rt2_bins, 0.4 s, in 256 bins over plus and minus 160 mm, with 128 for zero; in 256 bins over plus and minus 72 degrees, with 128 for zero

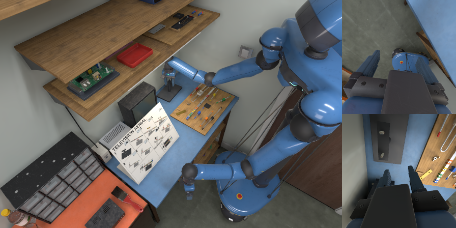R 595 -498 165, 0 0 -100, -95 31 0, 46. L 528 260 76, 0 0 -100, 0 -100 0, 94. Base. Camera 591 642 1196, 1 -63 -77, -100 4 -4

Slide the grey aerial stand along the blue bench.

0 132 85 132 128 128 103 129 128 128 128 128 128 128 0 128 128 128
